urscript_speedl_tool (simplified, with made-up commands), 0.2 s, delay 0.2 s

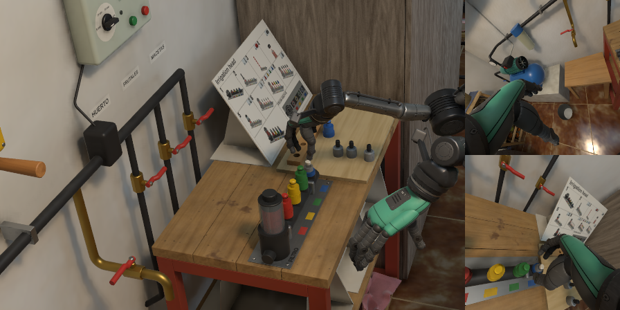R 61 1066 1647, -2 100 0, -59 -1 81, 38, tips 14 20 124, 24 73 125, 6 72 125, -10 43 60, -22 40 54. L 177 896 1039, 1 100 0, 99 0 15, 96, tips 15 12 123, 21 -106 124, 4 -106 125, -13 -107 122, -28 -104 102. Base. Camera 1970, -6 54 84, 99 11 0

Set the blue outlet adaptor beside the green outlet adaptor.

right: speedl(in_tool([-0.217, 0.114, 0.014, 0.00, 0.01, -0.47]), a=5)
right: rq_move(153)
right: set_thumb([0.000, 0.000, 0.000])
right: set_index([0.000, 0.000, 0.000])
right: set_middle([0.000, 0.000, 0.000])
right: set_ring([0.000, 0.004, 0.008])
right: set_little([-0.002, 0.001, 0.005])
left: speedl(in_tool([0.000, 0.000, 0.000, 0.00, 0.00, 0.00]), a=5)
left: rq_move(0)
left: set_thumb([0.000, 0.000, 0.000])
left: set_index([0.000, 0.000, 0.000])
left: set_middle([0.000, 0.000, 0.000])
left: set_ring([0.000, 0.000, 0.000])
left: set_little([0.000, 0.000, 0.000])
set_base([0.000, 0.000, 0.00])
